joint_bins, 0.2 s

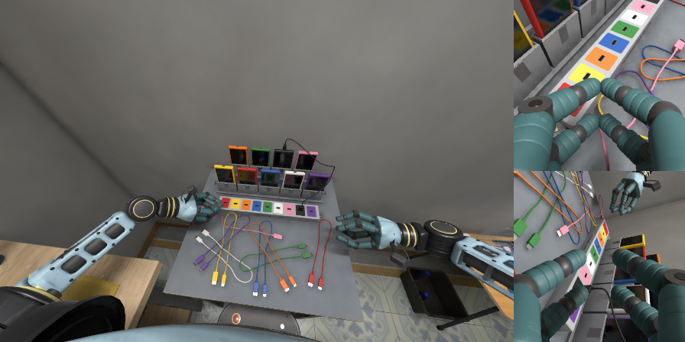R joints -1 80 -33 106 159 -56 -98, 368 -210 135, 11 96 -26, 32 22 92, 21, tips 19 -18 131, 19 19 131, -19 18 131, -19 -18 131. L joints -22 52 -1 122 84 -46 41, 416 190 92, 44 -69 -58, -85 -53 -1, 0, tips 19 8 131, 19 -6 131, -19 -7 132, -19 7 132. Torso joints 744. Base. Camera 130 10 622, 66 8 -75, 13 -99 0

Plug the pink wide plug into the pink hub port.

145 111 109 139 101 151 199 47 128 128 128 128 128 128 128 128 128 128 128 128 121 114 122 140 81 141 168 0 128 124 125 128 137 124 128 136 124 128 120 124 128 128 128 128
